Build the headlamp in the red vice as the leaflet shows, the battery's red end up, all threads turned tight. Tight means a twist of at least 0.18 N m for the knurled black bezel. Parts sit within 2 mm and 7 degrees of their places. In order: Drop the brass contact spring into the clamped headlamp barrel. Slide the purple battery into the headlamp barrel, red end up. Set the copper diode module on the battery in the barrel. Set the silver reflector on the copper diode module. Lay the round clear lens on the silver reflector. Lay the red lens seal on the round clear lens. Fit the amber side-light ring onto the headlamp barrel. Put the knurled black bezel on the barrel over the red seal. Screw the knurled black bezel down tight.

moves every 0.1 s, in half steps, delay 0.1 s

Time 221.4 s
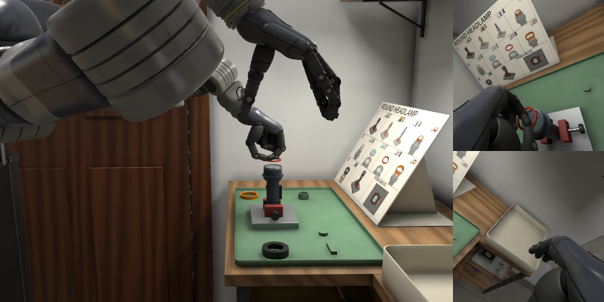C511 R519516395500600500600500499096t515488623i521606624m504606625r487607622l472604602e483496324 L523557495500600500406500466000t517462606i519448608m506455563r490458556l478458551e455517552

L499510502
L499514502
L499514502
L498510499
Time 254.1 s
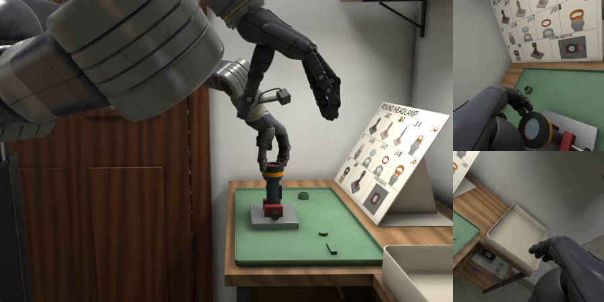C511 R519516395500600500600500499096t515488623i521606624m504606625r487607622l472604602e483496324 L526558496500600500435500424060t515491625i524416626m507416625r490460566l478461559e472499544

hold
Lt500496500i500504500m500505500
hold
Li500504500m500505500
Lt500496500i500505500m500505500
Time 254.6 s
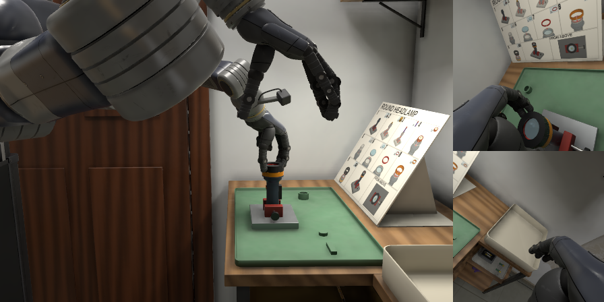C511 R519516395500600500600500499096t515488623i521606624m504606625r487607622l472604602e483496324 L526558496500600500435500424052t515487625i524420626m507420625r490460566l478461559e472500544

Li500505500m500501500
Lt500496500i500502500
Li500502499m500503499
Lt501488498i499506499m500507498r500499498l501500498
Lt502480496i499510498m499511497r500500497
Lt502479496i499511499m499511498r500500497l501500497
Lt502479496i499513499m500513498r500500497
Lr500500497l501500498
Lm500512497r500500497l500500498
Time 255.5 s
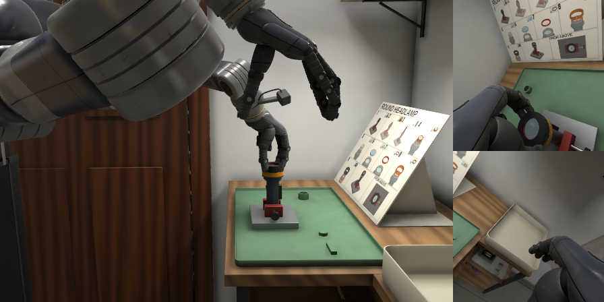C511 R519516395500600500600500499096t515488623i521606624m504606625r487607622l472604602e483496324 L526558496500600500435500424047t515484624i524422625m506422625r490460563l479460556e472500544

Li499512498r500500497l500500498
hold
Lt501478496r500499497l500499498
L497500497500502500500
L497500497500520500500
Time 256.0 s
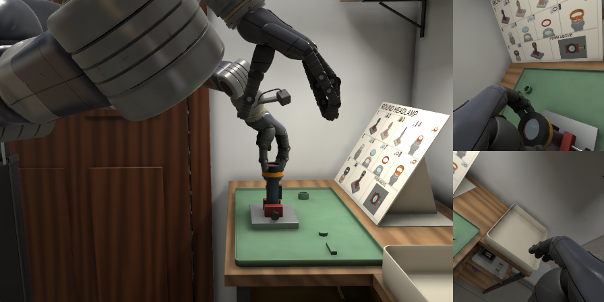C511 R519516395500600500600500499096t515488623i521606624m504606625r487607622l472604602e483496324 L526558496500600500435500424047t515484624i524423626m506423625r491460559l479460553e472500544

L496498499500538500500r499499499l500499498
L496498499500546500500e451496526
L496500499500548500500
L496500499500550500500r500499499
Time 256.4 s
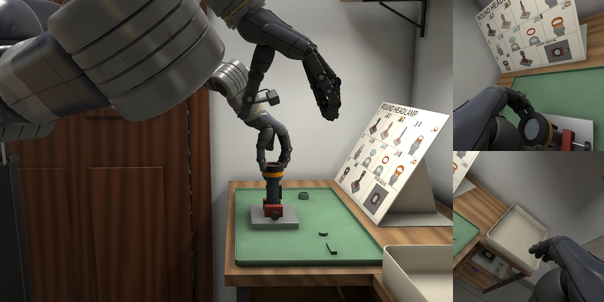C511 R519516395500600500600500499096t515488623i521606624m504606625r487607622l472604602e483496324 L526558496500600500419500441047t515484624i524423626m506423625r490459557l478459551e465499548

L497498500500550500500
L497498500500550500500e446506519
L496500499498546499500
L497500500498528499500
